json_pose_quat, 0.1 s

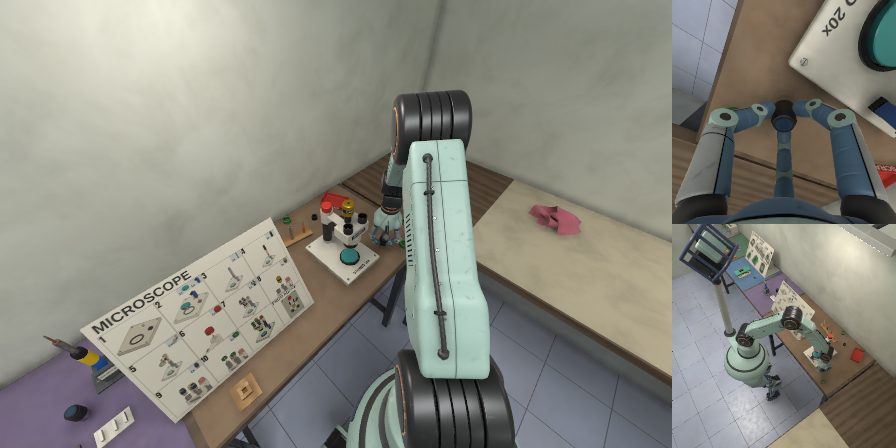R 337 -388 848, 1 -1 -100, 100 6 1, 24, tips 0 -20 147, 17 10 146, -17 10 147. Base. Camera 29 153 1543, 50 -49 -72, -70 -71 0
{"arm": {"position": [0.337, -0.388, 0.848], "rotation": [0.009, 0.686, 0.728, 0.001], "gripper": 0.024, "thumb": [0.000, -0.020, 0.147], "index": [0.017, 0.010, 0.146], "middle": [-0.017, 0.010, 0.147]}, "base": [0.000, 0.000, 0.000]}

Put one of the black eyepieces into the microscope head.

{"arm": {"position": [0.337, -0.387, 0.878], "rotation": [0.009, 0.676, 0.737, 0.001], "gripper": 0.009, "thumb": [0.000, -0.009, 0.142], "index": [0.004, 0.002, 0.139], "middle": [-0.003, 0.002, 0.139]}}
